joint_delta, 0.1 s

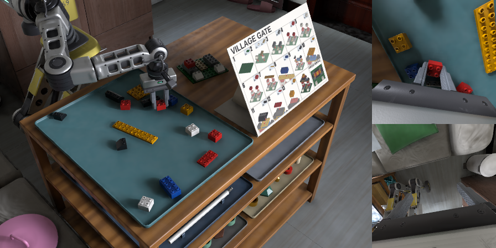R joints 44 97 -23 128 -73 103 -144, 281 -370 952, 0 0 -100, 0 -100 0, 110. L joints 72 57 103 100 99 94 -93, -71 611 814, 1 0 -100, 90 -43 0, 31. Torso joints 302. Base. Camera 606 1448 1691, -51 -54 -67, -71 70 -2

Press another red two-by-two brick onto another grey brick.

R501501500501501499500500 L499555483491483524471469
